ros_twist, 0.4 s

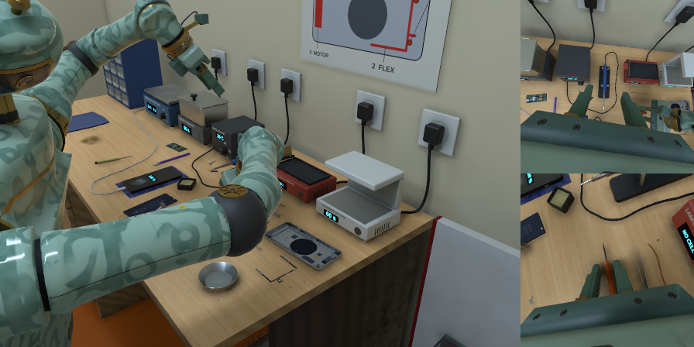R 529 207 16, -13 52 -84, 97 24 0, 24. L 519 371 248, 56 11 -82, 19 -98 0, 51. Base. Camera 346 -630 529, 24 85 -46, 96 -28 -2

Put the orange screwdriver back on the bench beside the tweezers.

right_twist: {linear: {x: 0.002, y: -0.002, z: 0.028}, angular: {x: 0.00, y: 0.00, z: 0.00}}
right_gripper: {position: 0.024}
left_twist: {linear: {x: 0.000, y: 0.000, z: 0.000}, angular: {x: 0.00, y: 0.00, z: 0.00}}
left_gripper: {position: 0.051}
cmd_vel: {linear: {x: 0.000, y: 0.000}, angular: {z: 0.000}}
